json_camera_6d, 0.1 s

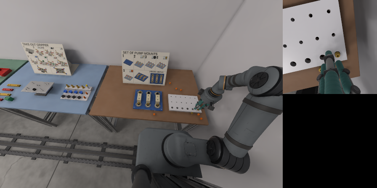R 447 105 749, -1 55 83, 91 -35 24, 25. Base. Head 5 56. Camera 1586, 0 -56 -83
{"arm": {"position": [0.447, 0.105, 0.749], "rotation": [-0.422, -0.756, 0.500, 0.907, -0.346, 0.241], "gripper": 0.025}, "base": [0.000, 0.000, 0.000], "head": [0.086, 0.977]}

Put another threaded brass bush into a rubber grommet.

{"arm": {"position": [0.467, 0.114, 0.751], "rotation": [-0.421, -0.754, 0.505, 0.907, -0.349, 0.235], "gripper": 0.025}, "base": [0.000, 0.000, 0.000], "head": [0.085, 0.977]}
